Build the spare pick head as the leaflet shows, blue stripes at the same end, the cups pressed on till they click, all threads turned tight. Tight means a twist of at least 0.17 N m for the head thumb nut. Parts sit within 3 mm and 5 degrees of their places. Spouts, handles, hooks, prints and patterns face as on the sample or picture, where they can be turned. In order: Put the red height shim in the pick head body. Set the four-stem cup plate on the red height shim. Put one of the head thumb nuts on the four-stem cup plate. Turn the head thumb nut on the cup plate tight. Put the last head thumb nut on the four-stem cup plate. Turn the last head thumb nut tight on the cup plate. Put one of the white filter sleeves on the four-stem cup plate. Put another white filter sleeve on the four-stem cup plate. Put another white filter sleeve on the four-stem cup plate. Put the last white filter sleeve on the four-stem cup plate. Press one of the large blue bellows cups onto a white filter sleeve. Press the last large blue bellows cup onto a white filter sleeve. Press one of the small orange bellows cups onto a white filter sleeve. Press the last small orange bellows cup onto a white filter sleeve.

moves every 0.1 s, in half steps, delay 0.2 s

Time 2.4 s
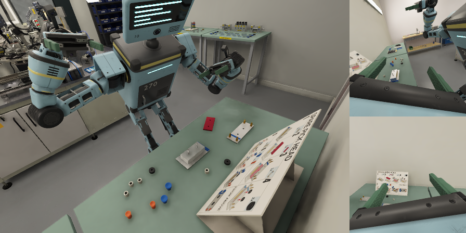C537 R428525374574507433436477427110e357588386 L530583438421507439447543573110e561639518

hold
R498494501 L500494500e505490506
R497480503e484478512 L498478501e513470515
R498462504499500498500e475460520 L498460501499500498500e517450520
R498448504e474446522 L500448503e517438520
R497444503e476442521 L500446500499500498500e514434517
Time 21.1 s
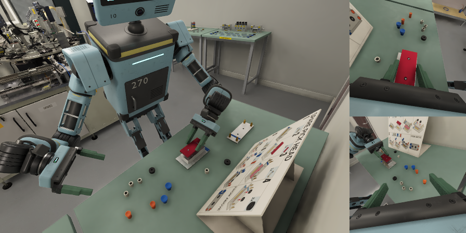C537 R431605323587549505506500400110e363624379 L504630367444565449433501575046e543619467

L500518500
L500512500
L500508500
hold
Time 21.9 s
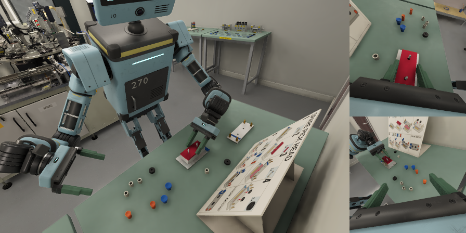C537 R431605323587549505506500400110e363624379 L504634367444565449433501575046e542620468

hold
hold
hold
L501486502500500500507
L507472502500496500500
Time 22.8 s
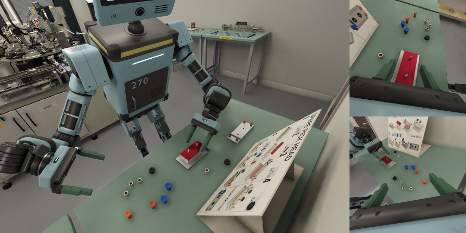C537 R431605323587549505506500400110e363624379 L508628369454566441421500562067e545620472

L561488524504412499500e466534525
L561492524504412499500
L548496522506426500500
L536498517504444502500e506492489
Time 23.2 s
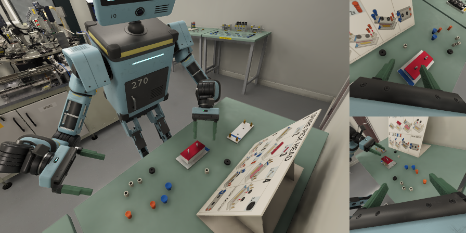C537 R431605323587548505506500400110e363624379 L521625374498569427400501503067e538627478

L530500513503454500500e575444488
L534500515504454499500e606408482
L543502519504444502500e591396468
L548502522503436503500e558414457
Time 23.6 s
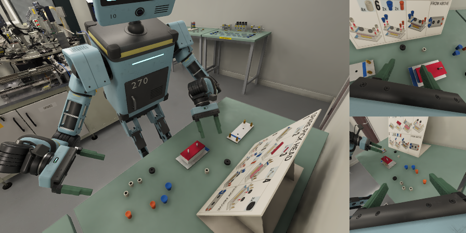C537 R431605323587549505506500400110e363624379 L529625377525571434406501465067e550617475

L552504526504428505500e525442452
L555508529504418505500e505456445
L556508531504414505500e500454445
L553512531502418506500e502452451
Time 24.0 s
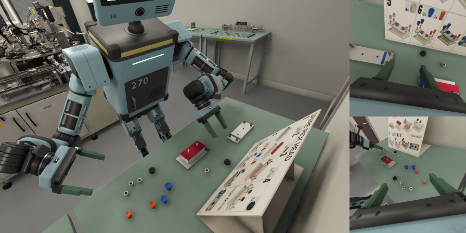C537 R431605323587549505506500400110e363624379 L542626384557573463445501417067e557602465

L549512529502420506500e512428453
L550516530500416506500e516408451
L553516531498412504500e509414458
L553522533498410507500e498444467
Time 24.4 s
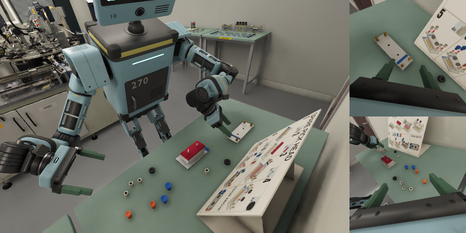C537 R431605323587549505506500400110e363624379 L552629390566575498496501400067e559587454

L548522530498414507500e493468477
L538522525497430505500e493488485
L526516517497448503500e495496491
L516510510498468501500e496496493
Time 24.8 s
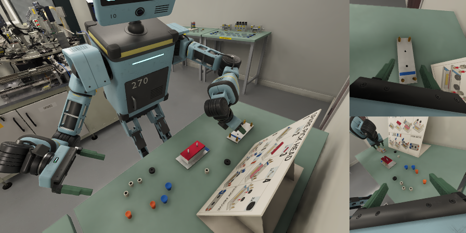C537 R431605323587549505506500400110e363624379 L563634396552578535556501417067e558578449

L508506506498484501500e499494496
L504502502498492501500
L501502502
hold
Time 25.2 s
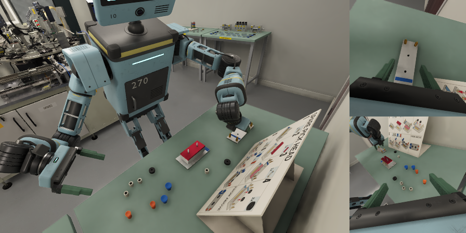C537 R431605323587549505506500400110e363624379 L565635398544579543569500428067e558577448

hold
hold
L507512505500502500505e505496503
L513526512e508492506
L513532515e508490506
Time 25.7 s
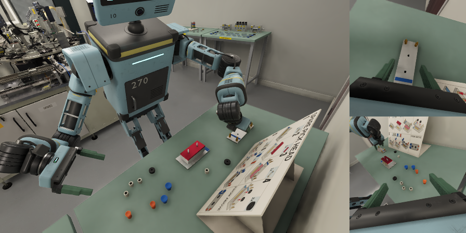C537 R431605323587549505506500400110e363624379 L566636398545579543569500427067e558577448

L512528511e505490503
L508522506e503496503
L503510503
L501502502
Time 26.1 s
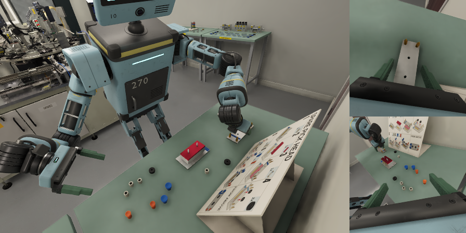C537 R431605323587549505506500400110e363624379 L568642401545579543568500427072e560576449

hold
hold
hold
L500500500500500500460
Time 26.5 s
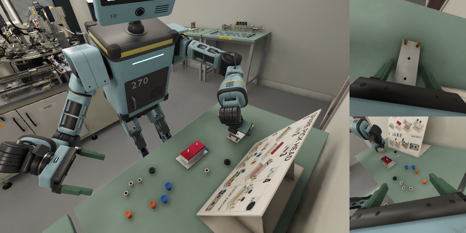C537 R431605323587549505506500400110e363624379 L568642401545579542568500427072e560576449

L500500500500500500460
L500500500500500500460
L500502500500500500460
L500500500500500500490
L500502500500500500490
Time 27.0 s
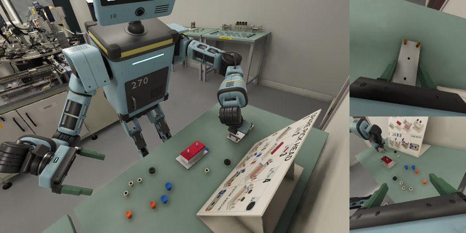C537 R431605323587549505506500400110e363624379 L568642401545579542568500427054e560576449

L500502500500500500490
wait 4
L499486498
L495472497500504500500e504474499
L489466491500524500500e508458501
L481468485500546500500e512460505
L477474480500566500500e517464517
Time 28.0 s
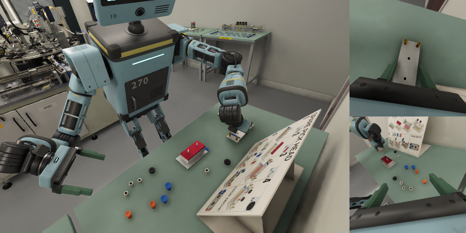C537 R431605323587548505506500400110e363624379 L568639400546579541566500425054e561571449

L475478477500580500500e521464524
L473480475500586500500e523464530
L469484474501590502500e525468534
L466484474501590502500e524468540
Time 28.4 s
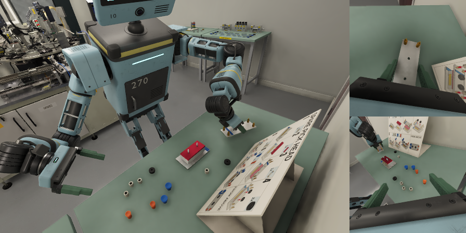C537 R431605323587548505506500400110e363624379 L562633396560579511518500402054e565563454

L465488475500588500500e525476547
L466490474500588500500e526488554
L465492475500588500500e526488557
L464490473500590500500e524480558
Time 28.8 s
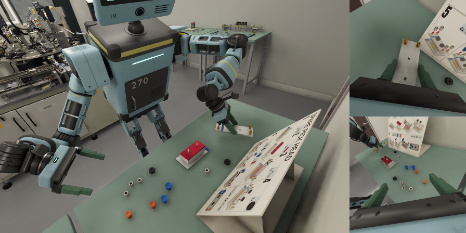C537 R431605323587548505506500400110e363624379 L555630390554579471452501412054e570558464

L462490475500590500500e519478552
L462488475500588503500e513472542
L462492478501586502500e507466529
L470492481500574500500e499460511
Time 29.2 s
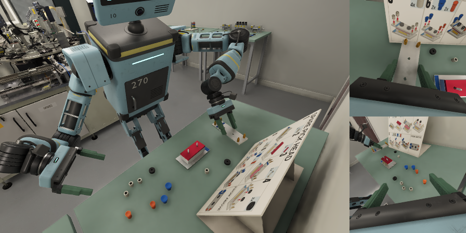C537 R431605323587549505506500400110e363624379 L545628384518580442405500470054e574553474

L476494484500560500500e493454495
L475496487501556502500e483446475
L480492489501548502500e479446470
L486492491500536500500e484464479
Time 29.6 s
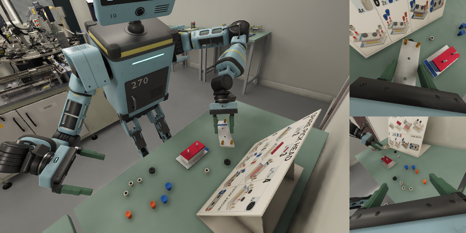C537 R431605323587549505506500400110e363624379 L539627381490579440401499515054e573543473

L489494491499530498500
L488498492499530498500
L486498493498530501500e516558512
L488496495498530501500e517566517
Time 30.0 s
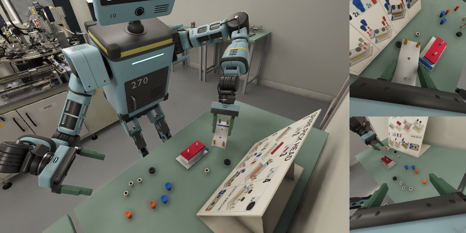C537 R431605323587549505506500400110e363624379 L536626379475579445409500541054e571541471

L486496496500536500500e512568511
L482496492500544500500
L483496493500538500500
L488498495498524501500
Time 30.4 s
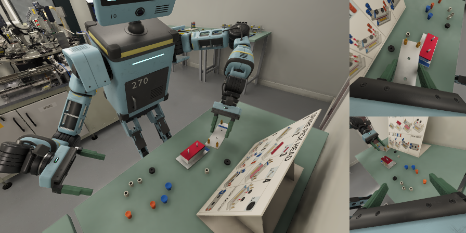C537 R431605323587549505506500400110e363624379 L533625378461579453422499563054e574555472

L496498498498512501500
hold
L500498500
hold
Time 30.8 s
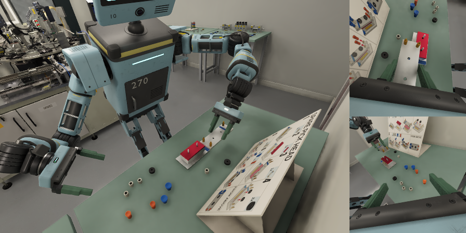C537 R431605323587549505506500400110e363624379 L531625377453578459434499575054e573559471

hold
L488500495500500497500
L472500490
L454500484
L443500481
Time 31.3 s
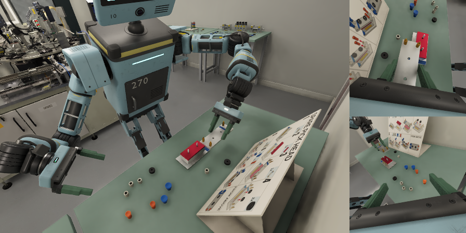C537 R431605323587549505506500400110e363624379 L529625376454579459434500575054e573558469

L436500479
L436500479
L435500477
L439498476e473484454
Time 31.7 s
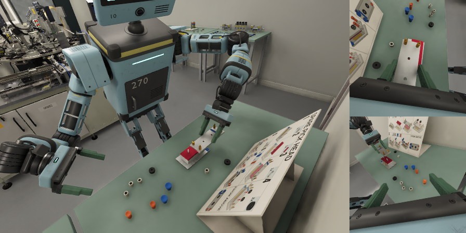C537 R431605323587549505506500400110e363624379 L517625372454579459434500575054e569556460

L454504484e478484466
L471508491e487492482
L488508495497500500500
L496512498
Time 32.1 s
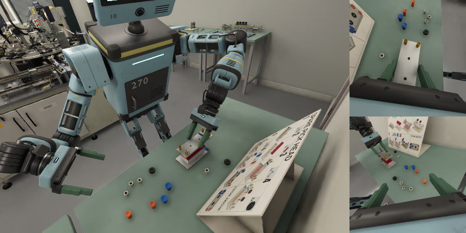C537 R431605323587548505506500400110e363624379 L505625367454579459434500575054e564553452

L500512500
L500510500
L500512500
L500514500
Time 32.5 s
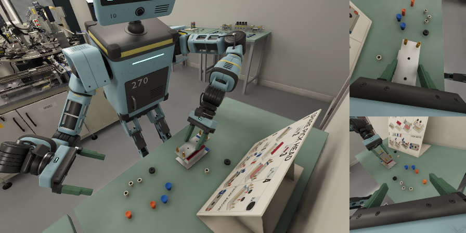C537 R431605323587549505506500400110e363624379 L504628367454579459434501575054e564554452

hold
hold
hold
hold
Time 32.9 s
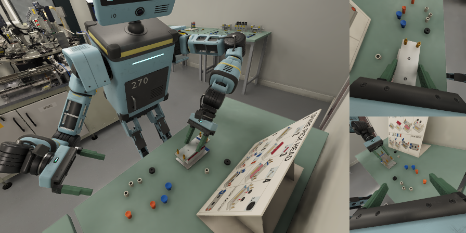C537 R431605323587549505506500400110e363624379 L504630367454579459434500575054e563556452

L500508500
L500516500
L500516500
L500510500
hold
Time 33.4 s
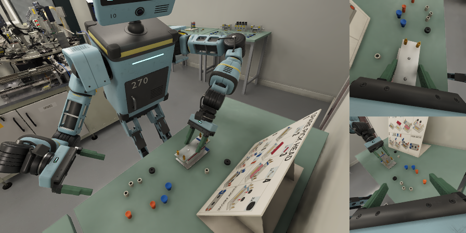C537 R431605323587549505506500400110e363624379 L504632367454579459434501575054e563557451

hold
L500502500500498500514
hold
hold
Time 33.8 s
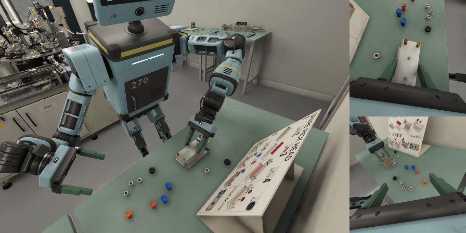C537 R431605323587549505506500400110e363624379 L504633367454578458433500575055e563557451

hold
L500498500
L500486500
L500476500
L500482500
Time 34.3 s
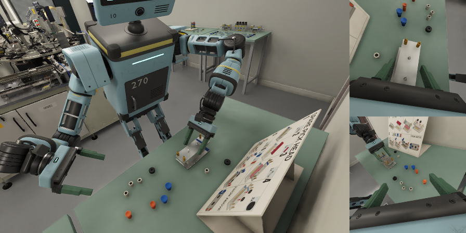C537 R431605323587549505506500400110e363624379 L504633367454579458433500574068e563557451

hold
hold
R508508506500500500460 L505500503
R517516514500498503460 L511502509
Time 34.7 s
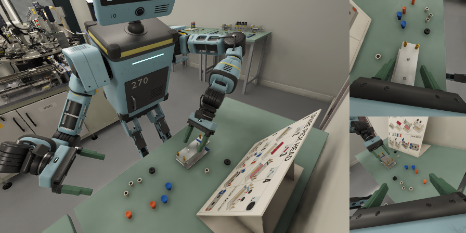C537 R431605323587549505506500400110e363624379 L504630367454579458433500574068e564555452

R525526523498484510460 L516504515495500507500
R533532529496466520460e485470465 L520506517489500512500
R540536531492450531460e479444433 L521508518485502519500
R542538533487438540471e502436414 L521508521480502523500
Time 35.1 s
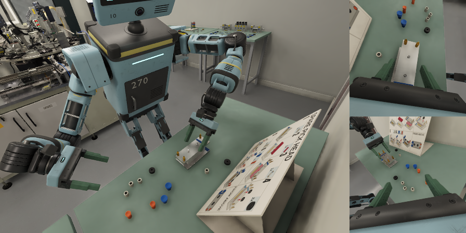C537 R435609327584553512514500401074e362622377 L507630369452576456433500574068e567559457

R539540535482432540500e531446417 L525510523479500524500
R537540534476432537500e552460428 L527506522479500524500
R540542534471434533500e564472442 L524508521480500526500
R540540534465432530500e571482454 L523508523481500524500
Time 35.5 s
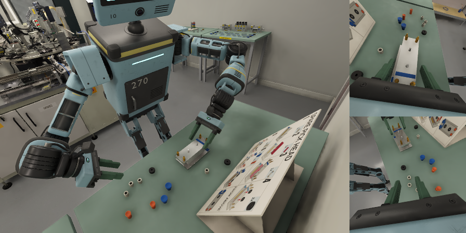C537 R445619335548579539563499423038e367610360 L513632374439557445433500574068e572576473

R540538534463432524500e570490465 L521506518482500519500
R542540535462432520500e561492473 L515506514486500515500
R542540535458432516500e543474470 L509502508492500509500
R540538534457434508500e528456465 L505500503495500504500
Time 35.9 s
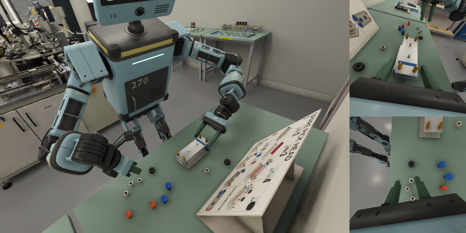C537 R453626341516593532591499458038e382607351 L517633378432542439433500574068e570591484

R531532529466446503500e516456470
R523526523474458501500e512466477
R515516514483474499500e507476486
R508510509493486498500e502486493
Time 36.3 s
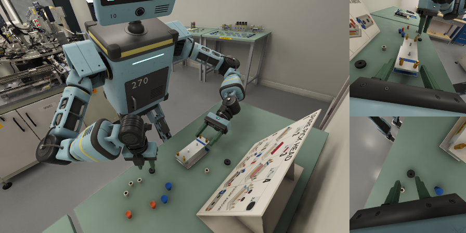C537 R461634348500600506600500503038e387599345 L518633379431538438433500574068e570593486

R504504505499494498500
hold
hold
L500500500498500501500
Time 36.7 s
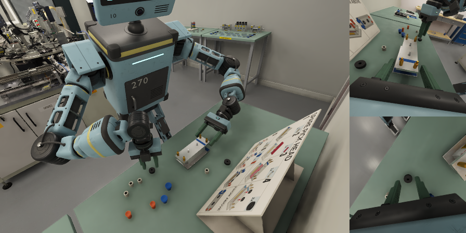C537 R463636349500600500599500513038e387597344 L518633379431538438433500574068e570593486

hold
hold
hold
R500512497e496492495
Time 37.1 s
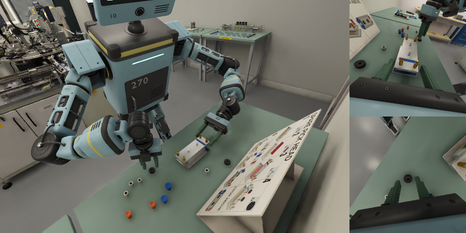C537 R463636349500600501599500513038e387597344 L518633379431537438433500574068e569593486

R500524497498502501500e495486494
R500528497e496494498
R500526497
R500520500
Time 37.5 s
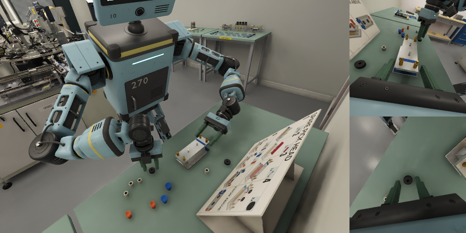C537 R463640349500600500599500512038e387595343 L518633379431537438433500574068e569593486

R500510500
hold
hold
hold
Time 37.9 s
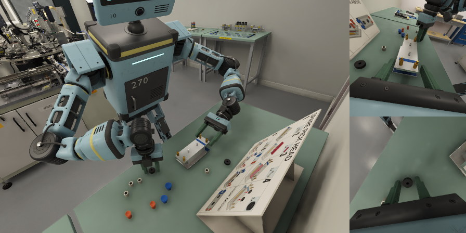C537 R463642349500600500599500512038e386596344 L518633379431537438433500574068e569593486

R500500500500500500462 L500500500500500500460
L500500500500500500460
L500500500500500500460
L500500500500500500490
L500500500500500500490
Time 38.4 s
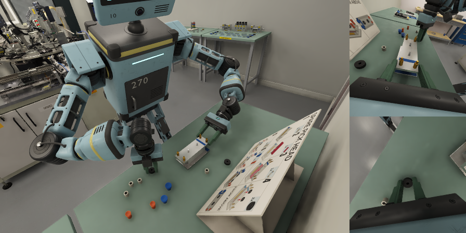C537 R463642348500600500599500512024e386596344 L518633379431537438433500574054e569593486

L500500500500500500490
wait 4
R501486502
R504472502500496500500
R515456505500478500500
R526446509500458500500e533468480
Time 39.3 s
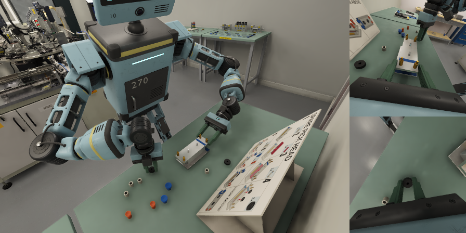C537 R463640349500600500599500513024e387595343 L518633379431537438433500574054e569593486

R543442516500438500500e550456475
R555444521500424500500e563446475
R565450523500418500500e572452482
R569460525500416500500e576456490
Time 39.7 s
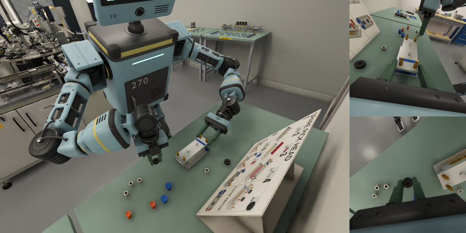C537 R472627352500600499584500554024e397586338 L518633379431537438433500574054e570593486

R576474526500414500500e580460497
R576488526500418500500e578474504
R565502523500432500500
R548510519502448499500
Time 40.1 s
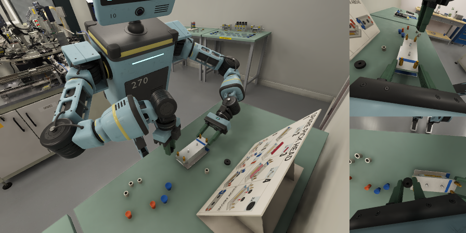C537 R488621358500600499536501593024e414578338 L518633379431537438433500574054e569593486

R530508511500466497500
R514506504499482498500
R504502502
hold
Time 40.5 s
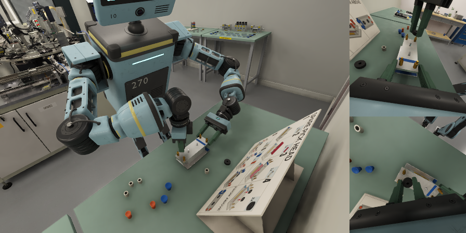C537 R496623360500600500508500600024e422578339 L518633379431537438433500574054e570593486

R500500500500500500500
hold
R500500500
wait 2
R512502505
R525504510
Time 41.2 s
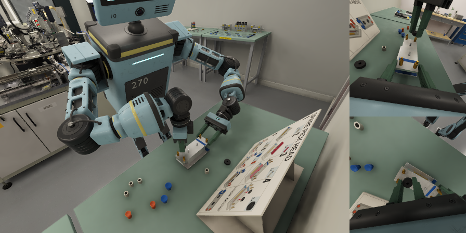C537 R496623360500600500508500600024e422578339 L518633379431537438433500574054e570593486

R526510512
R521514509
R511516504
R504514502
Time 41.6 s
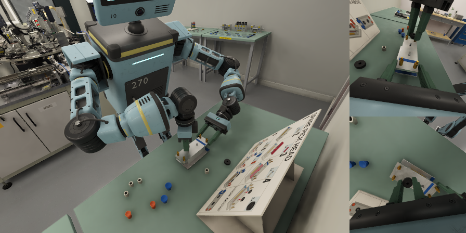C537 R501625362500600499508501600024e427579341 L518633379431537438433500574054e570593486

R501512502
R500512500
R500514500
R499514498
